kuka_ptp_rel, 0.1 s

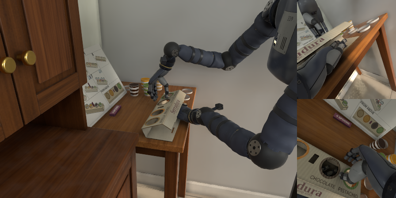R joints 27 34 -29 101 34 -90 40, 517 -229 859, -29 12 -95, 94 -13 -31, 44, tips 16 19 124, 21 78 126, 4 78 125, -12 77 122, -28 80 109. L joints 19 6 -68 81 -5 -22 40, 410 -189 753, 17 -44 -88, -65 62 -44, 29, tips 56 -104 74, 26 -143 97, 5 -152 104, -19 -145 98, -41 -123 84. Torso joints 739. Base. Camera 393 803 1302, 16 -90 -40, -99 -17 -1

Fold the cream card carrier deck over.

R: PTP_REL {A1 0.64, A2 -0.38, A3 -0.10, A4 -1.21, A5 0.51, A6 -0.38, A7 -0.41}
R: GRIP(62.6)
R: SET_thumb({thumb_x -0.2, thumb_y -1.3, thumb_z -0.3})
R: SET_middle({middle_x 0.0, middle_y -1.1, middle_z 0.2})
L: PTP_REL {A1 0.03, A2 0.01, A3 -0.02, A4 -0.04, A5 0.05, A6 0.04, A7 0.00}
L: GRIP(28.0)
L: SET_little({little_x 0.1, little_y 0.5, little_z 1.0})
